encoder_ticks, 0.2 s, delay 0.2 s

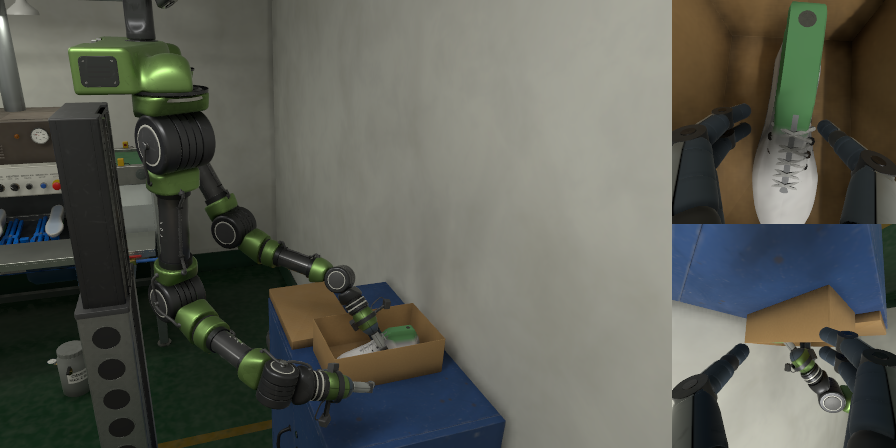R joints 58 -14 99 -108 61 -23, 419 -376 1030, 61 60 -52, -75 65 -13, 78, tips 0 -48 146, 12 47 147, -12 47 146. L joints -39 23 57 21 -38 106, 592 -163 954, 50 6 -86, 0 -100 -7, 73, tips 0 46 145, 12 -44 146, -12 -44 146. Torso joints 835. Camera 74 -1264 1803, 30 88 -37, 95 -31 2
2714,1889,3175,818,2741,1789,78,0,-48,146,12,47,147,-12,47,146,1602,2314,2693,2284,1613,3250,73,0,46,145,12,-44,146,-12,-44,146,835

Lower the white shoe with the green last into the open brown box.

2713,1889,3175,818,2741,1789,78,0,-48,145,12,47,147,-12,47,146,1595,2280,2852,2235,1496,3318,72,0,45,145,12,-44,146,-12,-44,146,835
